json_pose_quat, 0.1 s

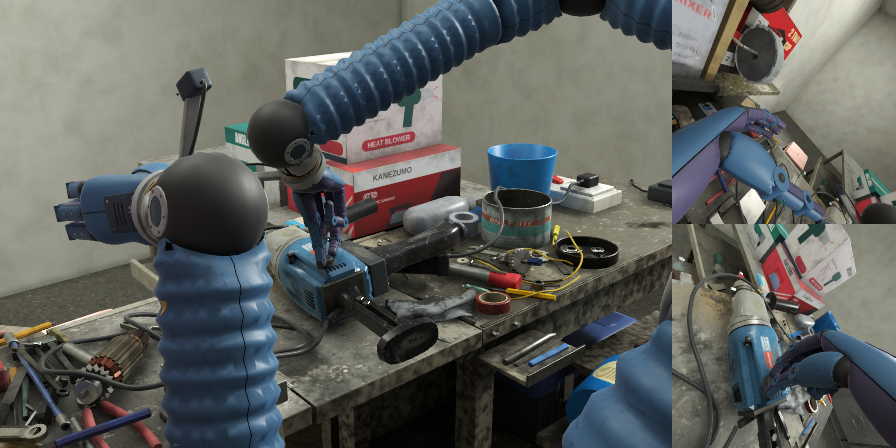R 717 103 119, -5 -12 -99, 57 -82 7, 14, tips 14 25 144, 23 52 141, 7 56 143, -9 36 58. L 596 398 313, 78 -61 -17, -59 -80 15, 116, tips 15 27 139, 23 -111 142, 6 -111 142, -11 -111 137. Camera -88 666 510, 76 -56 -33, -60 -80 -4
{"right": {"position": [0.717, 0.103, 0.119], "rotation": [0.050, 0.953, 0.297, -0.040], "gripper": 0.014, "thumb": [0.014, 0.025, 0.144], "index": [0.023, 0.052, 0.141], "middle": [0.007, 0.056, 0.143], "ring": [-0.009, 0.036, 0.058]}, "left": {"position": [0.596, 0.398, 0.313], "rotation": [0.255, 0.740, -0.194, 0.591], "gripper": 0.116, "thumb": [0.015, 0.027, 0.139], "index": [0.023, -0.111, 0.142], "middle": [0.006, -0.111, 0.142], "ring": [-0.011, -0.111, 0.137]}}

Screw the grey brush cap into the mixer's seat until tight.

{"right": {"position": [0.717, 0.102, 0.118], "rotation": [0.050, 0.951, 0.303, -0.040], "gripper": 0.016, "thumb": [0.016, 0.025, 0.144], "index": [0.023, 0.053, 0.142], "middle": [0.007, 0.057, 0.143], "ring": [-0.009, 0.035, 0.058]}, "left": {"position": [0.597, 0.399, 0.313], "rotation": [0.254, 0.740, -0.194, 0.592]}}
